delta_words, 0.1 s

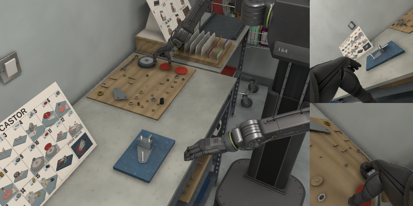R 39 863 1463, 0 100 0, -89 0 45, 68, tips 13 -1 105, 20 80 106, 5 79 106, -9 34 55, -18 33 50. L 153 818 761, -29 96 3, 95 29 -11, 81, tips 13 10 103, 18 -89 104, 3 -90 105, -11 -90 102, -24 -88 86. Base. Camera 938, 0 61 79, 100 0 0

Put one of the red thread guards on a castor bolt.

R right 17 down 10 away 47 cw 8 open 1i500499500m500499500r500500500l500500500 L right 0 B500500500
